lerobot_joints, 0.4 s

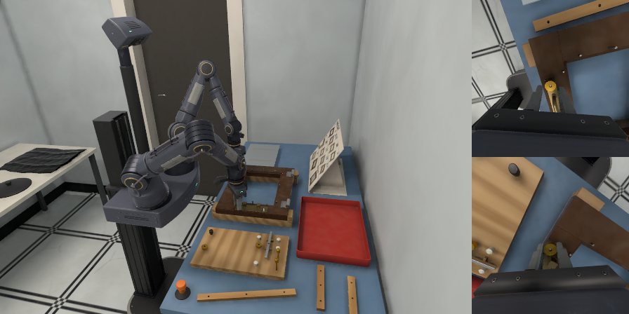R joints -6 58 27 107 -62 48 42, 399 -7 89, 0 0 -100, -58 81 0, 25. L joints 32 23 12 131 -53 30 -82, 314 303 120, 0 0 -100, 95 -32 0, 31. Torso joints 592. Base. Camera 705 -1111 907, -24 86 -45, 97 24 -5
{"right_j1.pos": -5.8, "right_j2.pos": 58.1, "right_j3.pos": 26.9, "right_j4.pos": 106.7, "right_j5.pos": -62.3, "right_j6.pos": 47.8, "right_j7.pos": 42.0, "right_grip.pos": 22, "left_j1.pos": 31.5, "left_j2.pos": 22.6, "left_j3.pos": 12.3, "left_j4.pos": 131.0, "left_j5.pos": -52.7, "left_j6.pos": 29.9, "left_j7.pos": -82.2, "left_grip.pos": 28, "t1.pos": 592.5, "forward.pos": 0.0, "left.pos": 0.0, "turn_left.pos": 0.0}

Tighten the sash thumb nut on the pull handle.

{"right_j1.pos": -11.2, "right_j2.pos": 56.0, "right_j3.pos": 20.0, "right_j4.pos": 107.0, "right_j5.pos": -56.2, "right_j6.pos": 43.0, "right_j7.pos": 78.9, "right_grip.pos": 36, "left_j1.pos": 33.1, "left_j2.pos": 17.8, "left_j3.pos": 15.9, "left_j4.pos": 130.8, "left_j5.pos": -45.8, "left_j6.pos": 34.0, "left_j7.pos": -88.0, "left_grip.pos": 28, "t1.pos": 592.8, "forward.pos": 0.0, "left.pos": -0.1, "turn_left.pos": 0.0}
